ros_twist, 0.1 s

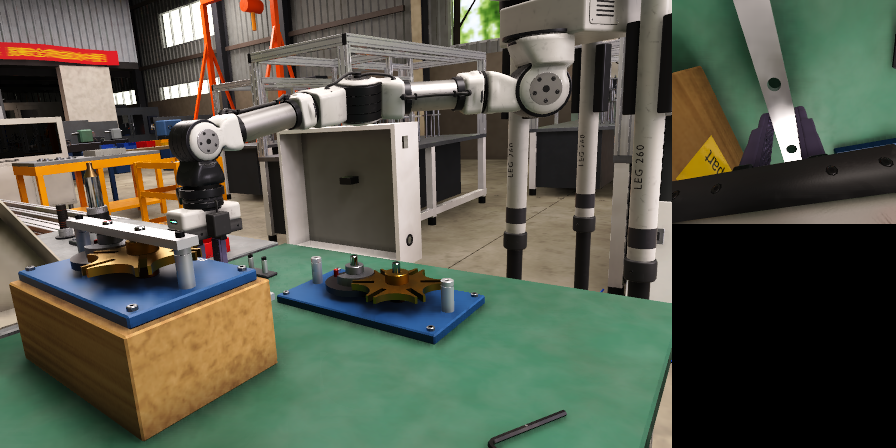R 914 -81 847, 1 0 -100, -93 -37 -1, 25. Base. Camera 1079 691 1091, -45 -87 -22, -88 47 -7

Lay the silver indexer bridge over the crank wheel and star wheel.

twist: {linear: {x: -0.166, y: 0.123, z: 0.110}, angular: {x: 0.00, y: 0.00, z: 0.00}}
gripper: {position: 0.000}
cmd_vel: {linear: {x: 0.000, y: 0.000}, angular: {z: 0.00}}
